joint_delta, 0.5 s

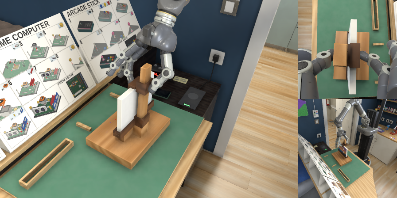R joints 15 36 29 94 -146 -57 -167, 645 201 246, 3 52 -86, 100 -4 1, 50, tips 0 -37 175, 30 95 177, 0 36 178, -30 94 176. Torso joints 831. Base. Camera 327 803 709, 34 -71 -61, -87 -49 8

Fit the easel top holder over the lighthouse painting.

R499500500499500499502517t500488500i500510495m500512500r500510495
